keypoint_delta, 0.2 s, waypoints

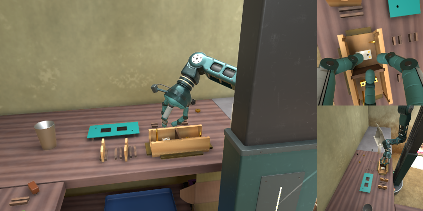R 25 418 828, -33 93 18, 51 1 86, 30, tips 0 -23 153, 20 12 153, -20 11 152. Base. Camera 534, -1 39 92, 100 3 0

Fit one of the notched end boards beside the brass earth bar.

R498512494474485496427465507i500500500m499500501 B500500500
